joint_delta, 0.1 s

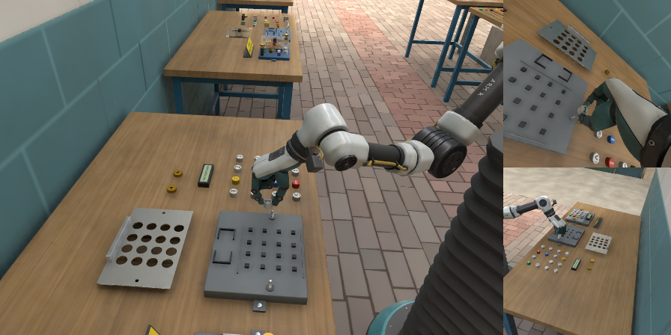R joints 32 2 79 -18 -80 31, 593 -303 72, 0 0 -100, 83 -56 0, 7, tips 15 31 124, 15 61 125, 7 45 63, -10 41 57, -22 41 51. Torso joints 402. Base. Camera 914 244 608, -37 -73 -58, -90 44 2

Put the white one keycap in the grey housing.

R566449384448543528493t501512497i502489497m500500500r500500500l500500500 B500500500
